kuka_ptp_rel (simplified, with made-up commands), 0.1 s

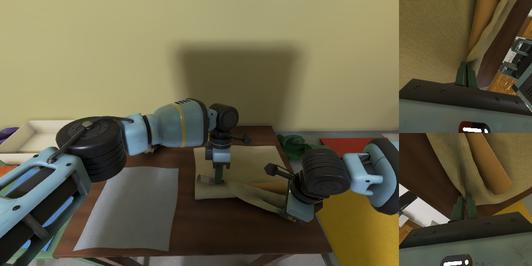R joints 114 59 -111 131 76 -74 12, 361 -247 845, -1 0 -100, 88 -47 -1, 8. L joints 105 -5 -96 58 107 -93 -29, 455 -61 860, -43 1 -90, -90 2 43, 2. Torso joints 425. Base. Head 0 45. Camera 186 0 1337, 71 0 -70, 0 -100 0

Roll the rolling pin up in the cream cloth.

R: PTP_REL {A1 1.80, A2 -0.24, A3 0.28, A4 -3.28, A5 4.94, A6 -1.32, A7 -9.32}
R: GRIP(6.8)
L: PTP_REL {A1 -0.08, A2 -0.07, A3 -0.03, A4 -0.21, A5 -0.01, A6 -0.01, A7 -0.14}
L: GRIP(5.1)
